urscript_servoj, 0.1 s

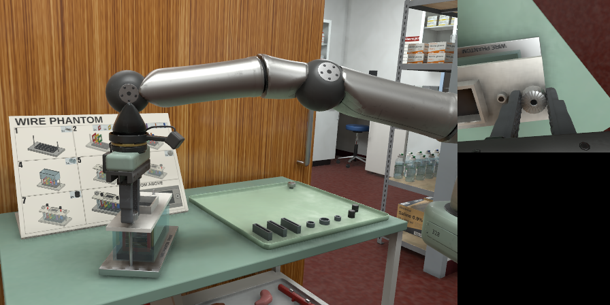R joints 16 72 37 33 -35 82 -160, 763 -79 984, 0 0 -100, 29 96 0, 27. Torso joints 590. Base. Camera 739 644 1242, -21 -96 -19, -98 21 4
servoj([0.2724, 1.2528, 0.6374, 0.5706, -0.6091, 1.4242, -2.7936])
rq_move(192)
set_torso([0.590])
set_base([0.000, 0.000, 0.0000])

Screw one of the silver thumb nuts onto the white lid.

servoj([0.2645, 1.2580, 0.6231, 0.5567, -0.5963, 1.4266, -2.6951])
rq_move(255)
set_base([0.000, 0.000, 0.0001])
